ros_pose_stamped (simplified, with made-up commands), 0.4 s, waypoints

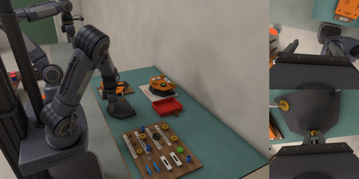R 323 -40 19, 0 0 -100, -5 -100 0, 23. L 203 382 276, 0 0 -100, 10 -100 0, 110. Base. Camera 107 -821 663, 35 77 -54, 91 -40 2
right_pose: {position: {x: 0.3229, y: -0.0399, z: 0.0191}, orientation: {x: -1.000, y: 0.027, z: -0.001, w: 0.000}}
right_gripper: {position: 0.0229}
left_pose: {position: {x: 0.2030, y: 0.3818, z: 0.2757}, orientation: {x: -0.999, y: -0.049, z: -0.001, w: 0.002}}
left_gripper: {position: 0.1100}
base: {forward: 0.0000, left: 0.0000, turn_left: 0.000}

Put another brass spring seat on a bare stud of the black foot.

right_pose: {position: {x: 0.3234, y: -0.0402, z: 0.0194}, orientation: {x: -1.000, y: 0.027, z: -0.001, w: 0.001}}
right_gripper: {position: 0.0379}
left_pose: {position: {x: 0.2030, y: 0.3816, z: 0.2758}, orientation: {x: -0.999, y: -0.049, z: -0.001, w: 0.002}}
base: {forward: -0.0001, left: -0.0003, turn_left: 0.000}
